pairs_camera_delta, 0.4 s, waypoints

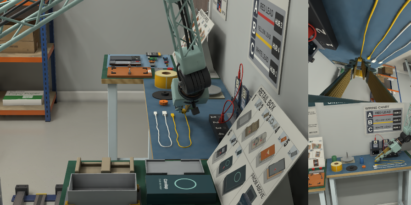R 114 17 1944, -4 28 96, -99 9 -7, 16. Camera 738, 2 -94 -35

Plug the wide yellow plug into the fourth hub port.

position x=+15 y=-10 z=-49 rotation rx=-12.8 ry=-4.9 rz=-21.9 grip=-15
